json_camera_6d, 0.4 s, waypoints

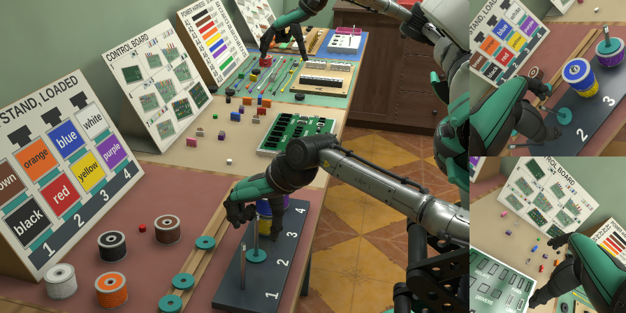R 138 -283 1402, 0 88 47, -95 -14 27, 96, tips 15 -12 123, 23 106 124, 6 106 125, -10 40 67, -21 39 60. L 39 129 923, -1 89 46, 80 29 -53, 60, tips 14 -9 124, 24 -84 126, 6 -84 126, -10 -41 61, -22 -39 56. Base. Camera 1436, 0 -88 -47
{"right": {"position": [0.138, -0.283, 1.402], "rotation": [-0.302, 0.445, -0.843, -0.953, -0.138, 0.269], "gripper": 0.096, "thumb": [0.015, -0.012, 0.123], "index": [0.023, 0.106, 0.124], "middle": [0.006, 0.106, 0.125], "ring": [-0.010, 0.040, 0.067], "little": [-0.021, 0.039, 0.060]}, "left": {"position": [0.039, 0.129, 0.923], "rotation": [0.600, -0.363, 0.713, 0.800, 0.288, -0.526], "gripper": 0.060, "thumb": [0.014, -0.009, 0.124], "index": [0.024, -0.084, 0.126], "middle": [0.006, -0.084, 0.126], "ring": [-0.010, -0.041, 0.061], "little": [-0.022, -0.039, 0.056]}, "base": [0.000, 0.000, 0.000]}

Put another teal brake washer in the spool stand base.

{"right": {"position": [0.137, -0.282, 1.402], "rotation": [-0.302, 0.445, -0.843, -0.953, -0.138, 0.269], "gripper": 0.096, "thumb": [0.015, -0.012, 0.123], "index": [0.023, 0.106, 0.124], "middle": [0.006, 0.106, 0.125], "ring": [-0.010, 0.040, 0.066], "little": [-0.021, 0.039, 0.060]}, "left": {"position": [-0.001, 0.084, 0.877], "rotation": [0.513, -0.394, 0.763, 0.859, 0.243, -0.452], "gripper": 0.061, "thumb": [0.014, -0.009, 0.124], "index": [0.023, -0.085, 0.126], "middle": [0.006, -0.085, 0.126], "ring": [-0.010, -0.039, 0.065], "little": [-0.022, -0.039, 0.060]}, "base": [0.000, 0.000, 0.000]}
